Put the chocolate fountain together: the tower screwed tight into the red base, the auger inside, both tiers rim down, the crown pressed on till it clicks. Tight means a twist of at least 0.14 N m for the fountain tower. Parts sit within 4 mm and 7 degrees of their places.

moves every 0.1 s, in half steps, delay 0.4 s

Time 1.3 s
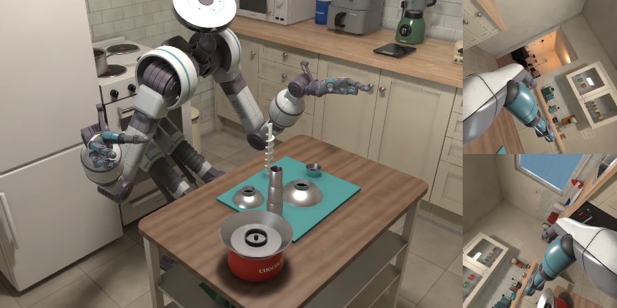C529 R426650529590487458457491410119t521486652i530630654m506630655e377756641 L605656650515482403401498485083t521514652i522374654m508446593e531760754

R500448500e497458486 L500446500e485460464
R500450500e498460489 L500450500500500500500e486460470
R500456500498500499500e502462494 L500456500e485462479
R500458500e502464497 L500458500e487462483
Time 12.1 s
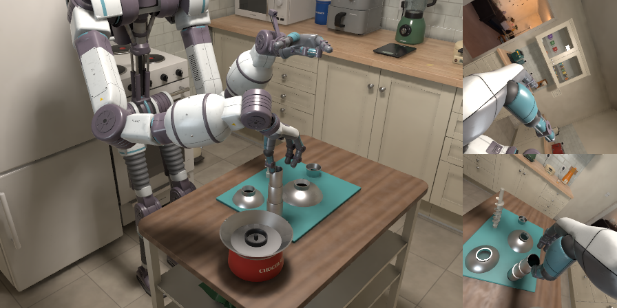C529 R532680546500600500580500560046t521525653i530592654m506593655e411650558 L547590561480483404402498520083t521514652i522374654m508446593e480689672

hold
Rt502512500i499492500m500491500
Ri500492500
Rt501512500i500492500m500493500
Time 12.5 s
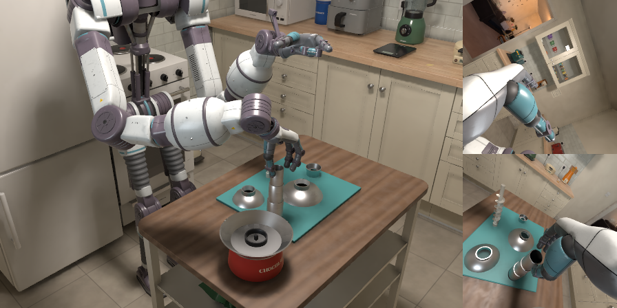C529 R532682546500600500580500560047t521524653i530592654m506592655e411651559 L547590561480482404402498520083t521514652i522374654m508446593e480689672

Rt501508500i500494500m500497500
Rt501512499i500490499
Rt502515497i500489498
Rt501515497i500486497
Rt501514497
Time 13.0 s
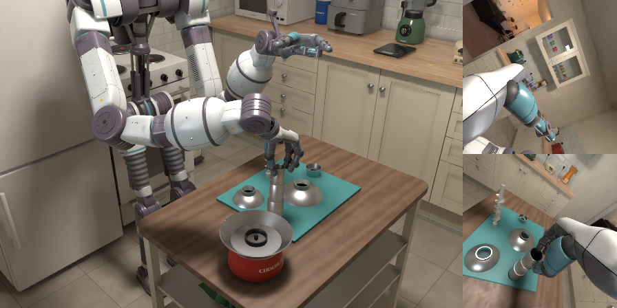C529 R532682546500600500580500560031t522533654i530587655m506583655e411651559 L547590561480482404402498520083t521514652i522374654m508446593e480689672

Rt501512497i499486496
hold
R500502500
hold
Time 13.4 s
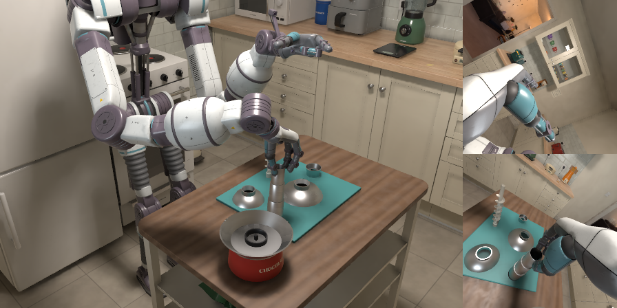C529 R532682546500600500580500560029t522535654i531586656m506582655e411651559 L547590561480482404402498520083t521514652i522374654m508446593e480689672

hold
R498502496t500502500i500498500
R495502492t500501500i500500501
R495502490t500499500i500501500m500501500
R495502490
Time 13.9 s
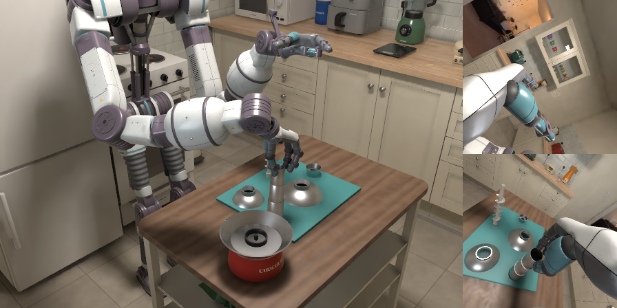C529 R532682546500600500580500560029t521534654i530585655m506582655e411651559 L547590561480482404402498520083t521514652i522374654m508446593e480689672

R497500493t500499500i500500499m500502500
Ri500501500m500502500
R496500507t501495500i500505500m500505500
R491504511t501491499i500507500m500508500
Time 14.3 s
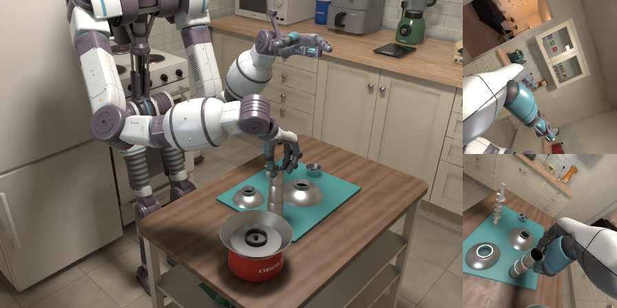C529 R531682545500600500580500560033t520532654i530587655m506583655e410651558 L547590561480483404402498520083t521514652i522374654m508446593e480689672

R488510511t501491499i500508500m500509500
R489514510t500495499i500504499m500505500
R494518506t500499500i500500499
R499518502i500498500
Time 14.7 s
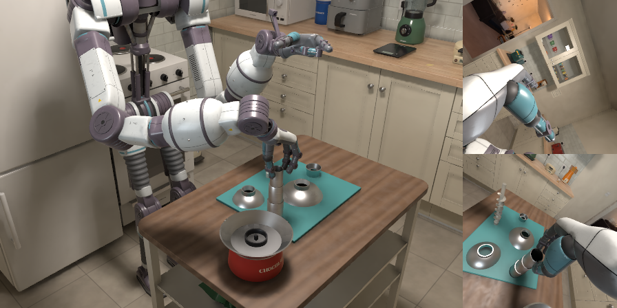C529 R530683545500600500580500560043t521527654i530592655m506588655e409651558 L547590561480482404402498520083t521514652i522374654m508446593e480689672

R500512500t500501500
hold
hold
hold
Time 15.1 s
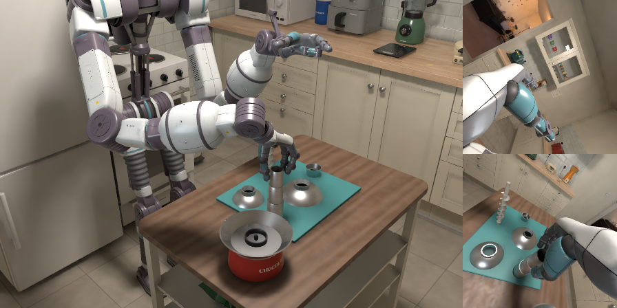C529 R528686547500600500580500560051t521522654i530594655m506593655e407653559 L547590561480483404402498520083t521514652i522374654m508446593e480689672

Rt502514500i500490500m500491500
hold
Ri500491500m500491500
Rt501508499i500494499
Rt501512498i499491498m500492499
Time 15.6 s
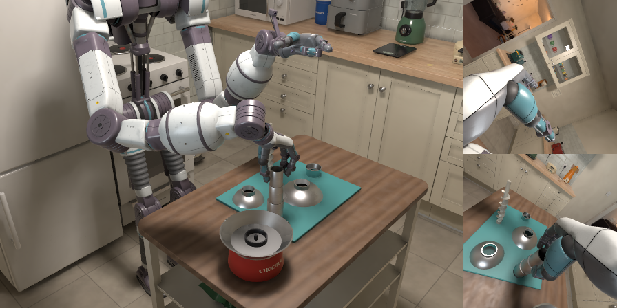C529 R528686547500600500580500560044t522526654i530591655m506591655e407654559 L547590561480482404402498520083t521514652i522374654m508446593e480689672

Rt501515497i499489497m500490497
Rt501516497i499487497m500489497
Rt500517496i499486496m500489495
Rt500519496i500486496m501489495
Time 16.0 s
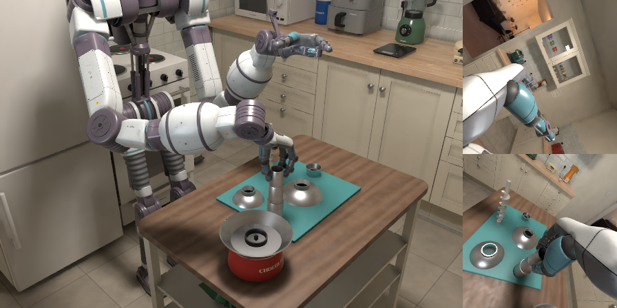C529 R528686547500600500580500560032t523532654i530585655m506584655e407654559 L547590561480482404402498520083t521514652i522374654m508446593e480689672

hold
hold
R500486500 L498504499503500499500t500497501i500504501e512500508
R500468500 L498508496506500499500t500494501i500507500e521502516
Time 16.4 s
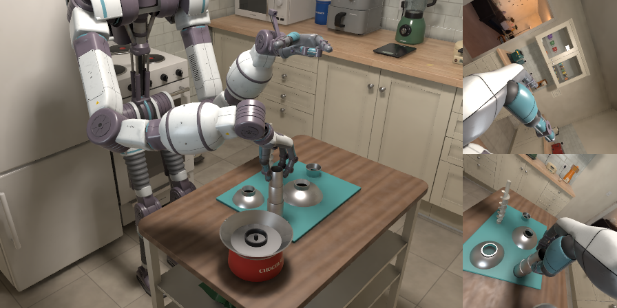C529 R528686547500600500580500560030t523531655i529582655m505581654e407653559 L547590561480482404402498520083t521514652i522374654m508446593e480689672

R499442494500496500500 L498508496506500499500t500491501i500509500e526500519
R494426484500492500500 L498508496506500499500t500490500i500508499e528500520
R488416464500484500500 L498510496508500498500t500490500i500503499e529500518
R480414445500476500500 L498512496508500498500t500495500i500504500e529498518
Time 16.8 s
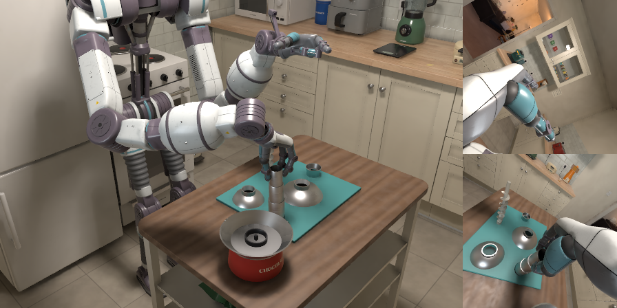C529 R528683547500600500580500560031t523530655i530581654m506581654e407653559 L547591561480485403402498520077t522511653i522380656m508446593e482690673

R478412434500472500500 L498510496507500500500t500495500e529498518
R478416429500470500500 L495514492510500499500t500496500i500504500m500500499e537496521
R476424426501468503500 L488542478530500493500t500489501i500511501m500500497e578484538
R476432418499464502500 L480570464550498489500t500498500i499500500m501500500e624464551
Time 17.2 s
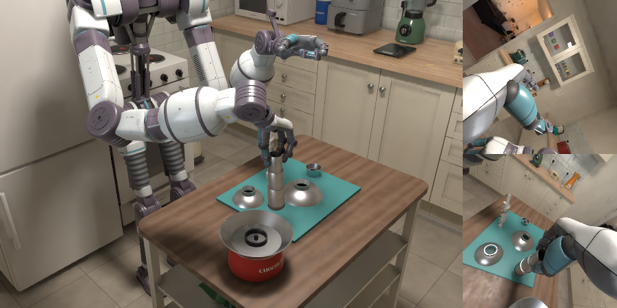C529 R526666540500600499572500569031t523530655i530581654m506581654e410643553 L547593560480490402402498520062t522499653i522388654m508446593e488689677

R474452407498460499500 L477590457558500487500m500500501e639446546
R471478401499458502500 L477604454561502486500e604448516
R472492406499460502500 L476608452555506488500e559462490
R476494418497464501500 L472602447548510488500e530472479
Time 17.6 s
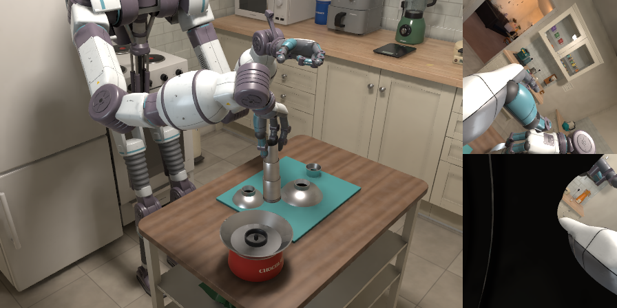C529 R520649523501600500554499584031t523530655i530581654m506581654e417626547 L544603555482511402402498518050t522491654i522396655m509446591e503686684

R482508446497476501500 L473606450540516490500e518480483
R489512472497488501500 L475606451531518492500e511488490
R495514490496494502500 L475610453520522494500e504498500
L476610452512526496500e500504507
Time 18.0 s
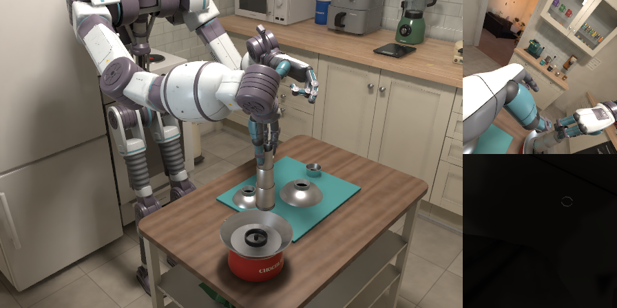C529 R514647504502600502527498596031t523530655i530581654m506581654e430606547 L539627545482549415402500521056t522494653i521390655m508446593e518678685

L476612452506528499500e498506511
L475612451500526500500e493506507
L473606452499520502500e484510499
L474594455499512502500e476512489
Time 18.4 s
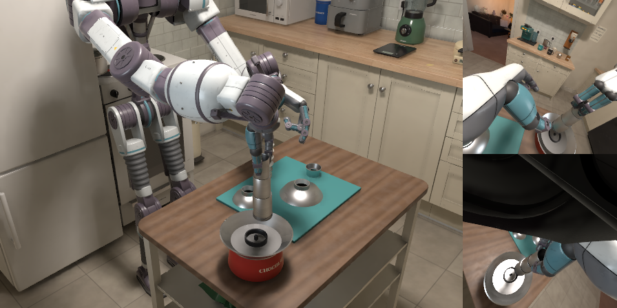C529 R513648500501600501521499598031t523530655i530581654m506581654e434601549 L533652535473564428407500536056t522494653i521390655m508446593e519677684

L478572464e477512488
R500500500 L502502501500500500500
hold
hold
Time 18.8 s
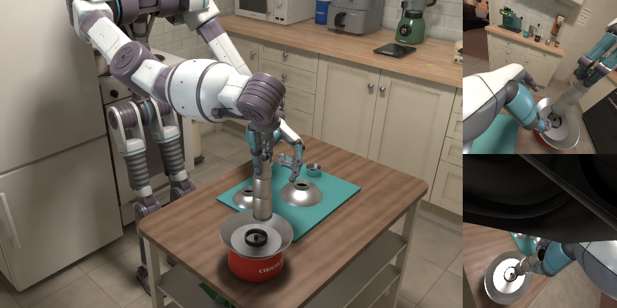C529 R513648500501600500521499598031t523530655i530581654m506581654e434601549 L528672525462565434413500549056t522494653i521390655m508446593e517678683

hold
hold
L500498500
L499492502
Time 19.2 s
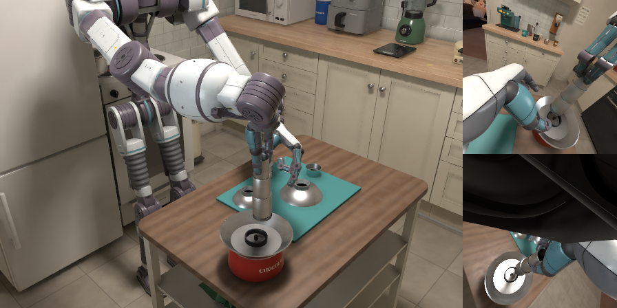C529 R513649500501600500521499598031t523530655i530581654m506581654e434601549 L528672525463565434413500549056t522494653i521390655m508446593e517678683

L497486505
L497482505
L497486505
hold
hold
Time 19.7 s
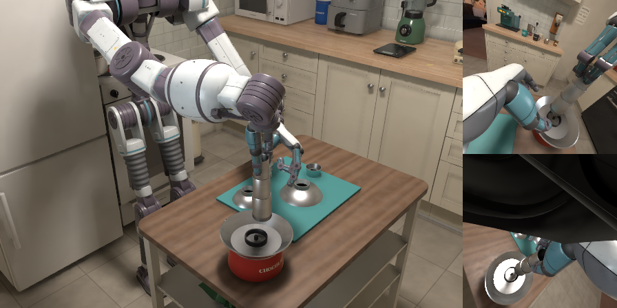C529 R513649500501600500521499598031t523530655i530581654m506581654e434602548 L527672525462565434413499549056t522494653i521390655m508446593e517678683

hold
R497508498499500502500 L489494498500490500500
R492518497496500502500 L476486497500476500500e473510483
R489528495496500502500 L461486494500464500500e476506475
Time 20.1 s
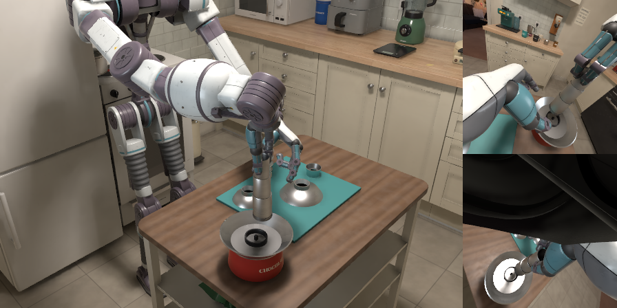C529 R513648500501600500521499598031t523530655i530581654m506581654e434601549 L527669526462565434413500549056t522494653i521390655m508446593e517678684

R487534494496500502500 L454488490501458498500e478498464
R492540495496500502500 L453514484501456498500e478496460
R495540497496500502500 L457540478500460500500e463502458
R498534499 L464558475500466500500e443514459
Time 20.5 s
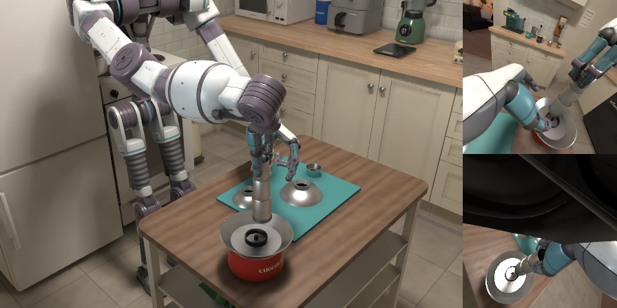C529 R512651499500600499521501598031t523530655i530581654m506581654e433604548 L525668526470564430408499539056t522494653i521390655m508446593e513679681

R500522500 L469560471500472500500e436514459
R498510499 L478560467501478498500e445508463
L488560464501486498500e458500469
L494560461e472496473
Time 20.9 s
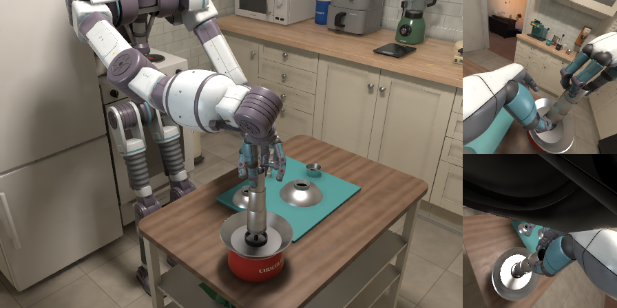C529 R510660498498600496521504598031t523530655i530581654m506581654e432608548 L516672522492564424400499510056t522494653i521390655m508446593e505680672

L498560458e480494475
L501560458e483492475
L500556460e499484471
L500548467e516476475
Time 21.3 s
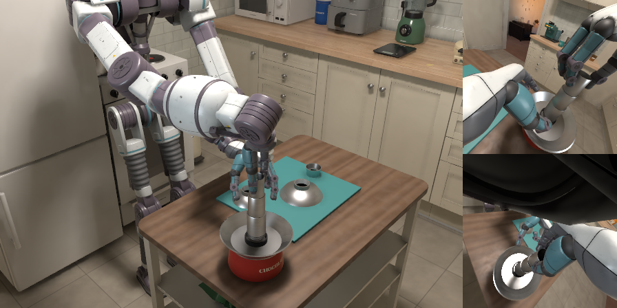C529 R509662498498600496521504598031t523530655i530581654m506581654e432608549 L513685514503565424400500496056t522494653i521390655m508446593e496681665

L501542477e511482483
L500530488e500494493
L499520497e496502500
L499510502e499502502
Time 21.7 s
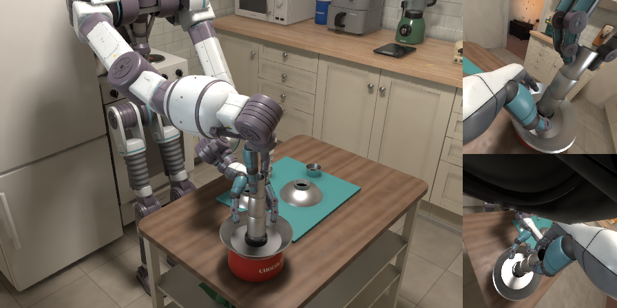C529 R510662498498600496521504598031t523530655i530581654m506581654e432608548 L513697505503565424400500496056t522494653i521390655m508446593e496677659

hold
hold
hold
hold
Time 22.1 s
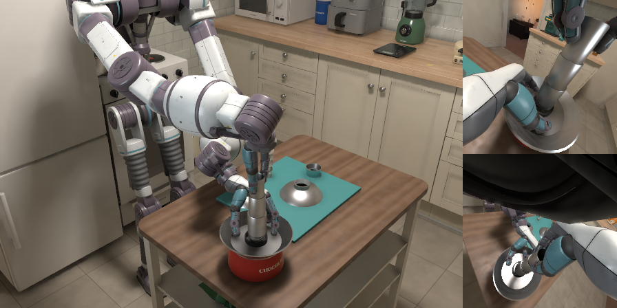C529 R510662498498600496521504598031t523530655i530581654m506581654e432608549 L514704503503565424400500496056t522494653i521390655m508446593e495677658

L500500500
R499498502
R498500503
R497504505497500501500
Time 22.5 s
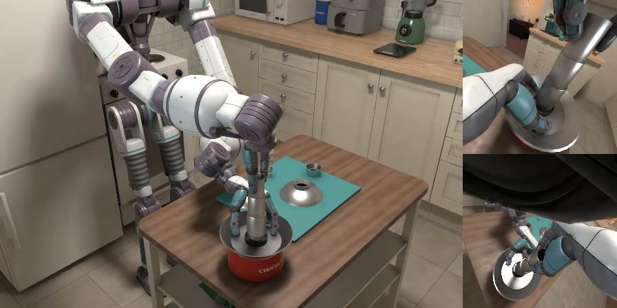C529 R510662498498600496521504598031t523530655i530581654m506581654e432608549 L514704503503565424400500496056t522494653i521390655m508446593e495676658

R499508502
R500510500
R502508501
R500508500
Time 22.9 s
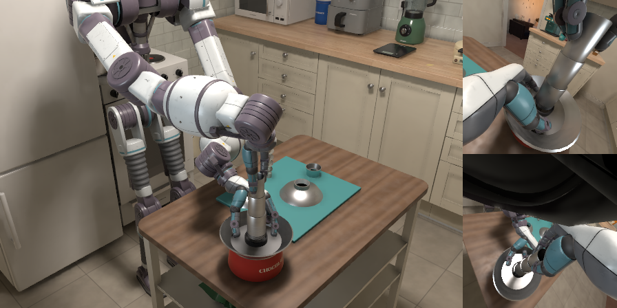C529 R510662499498600496521505598031t523530655i530581654m506581654e430610548 L514704503503565424400500496056t522494653i521390655m508446593e495676658

R500508500
R500506500
R497498501
hold
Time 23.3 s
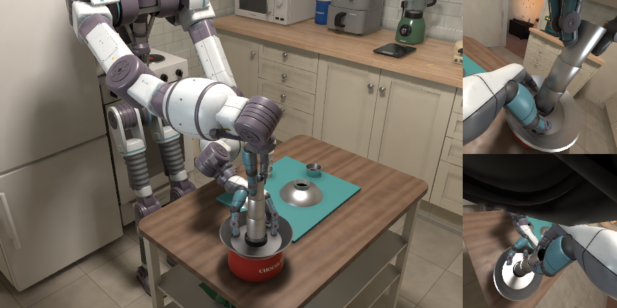C529 R510664499498600495521506598031t523530655i530581654m506581654e430611548 L514704503503565424400500496056t522494653i521390655m508446593e495676658

hold
hold
hold
hold
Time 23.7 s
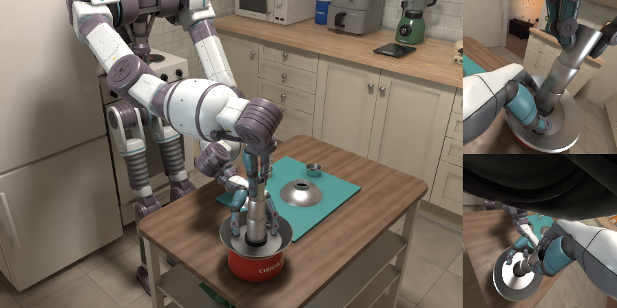C529 R510665499498600495521506598031t523530655i530581654m506581654e431611549 L514704503503565424400500496056t522494653i521390655m508446593e495676658

R498498499501514498500t498508498i500502501m500503501 L500506500
R498498499501534498500t499506499i500503501m501504502 L500512500
R498498499500560500500i500503501m501505502
R500500500503584499500m501501501 L497510501
R503500499504598498500i499498499m500497499 Li499500500
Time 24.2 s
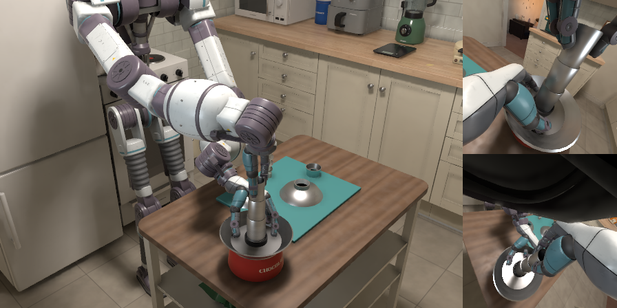C529 R510665499498600495525506597032t522530655i530582654m506582654e429612548 L514704503503565424400500496056t522494653i521390655m508446593e495676658

R504500498502604497500i499496499m499493498 Lt498501500
R504500498502602497500e420592518 Lt497501500
R502498494502598497500i501496499m499495498
R500500493499598497500i501494499m500494498e444566521
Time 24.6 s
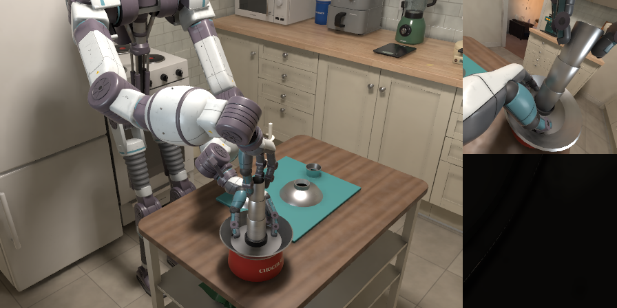C529 R510665499494600497573506568034t521532655i530585655m507586656e412626545 L513704503503564423400500496056t523494653i522389655m508446593e495677658

R500500493499596497500t499505499i501493498m501493497 Lt496501500i498501500
R500500493499596497500t499505499i499492498m501492497
R498500492501596498500m501493497 Lt496501500
R497500493500598500500m501493498
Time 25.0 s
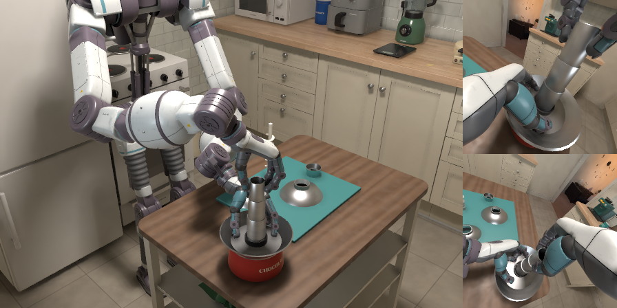C529 R511665499493600501600507501032t522531655i531584655m505584655e397641549 L514704503503564423400500496056t523494653i522390655m508446593e495677658

R497500493499602502500 Lt498497500i499503500
R497502493499608502500 Lt499492500i499507500m500500497
R494502494499612502500 Lt500487500i500512500m500501496
R494502494499614502500 Lm500500496
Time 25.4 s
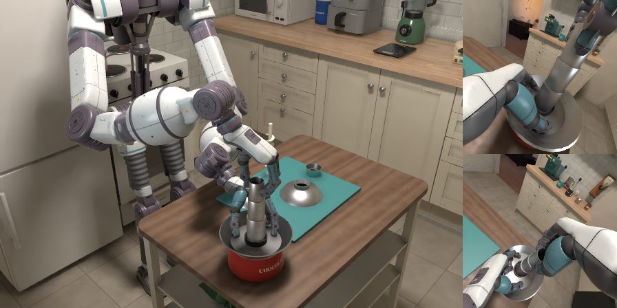C529 R511665498497600505576506435032t523531655i531583655m506583654e395649553 L514704503503564423400500496056t522495654i522390655m508446593e495677658

R494502494500604504500 Lt498496500i499505500m500500496
R495502497500582504500 Lt498503500i499499500m500500496
R494502498497554505500m499502501 Lt498505500i499497500m500500496
R494500498498526503500t498508499m499504501 Lt498506500i499495500m501500496
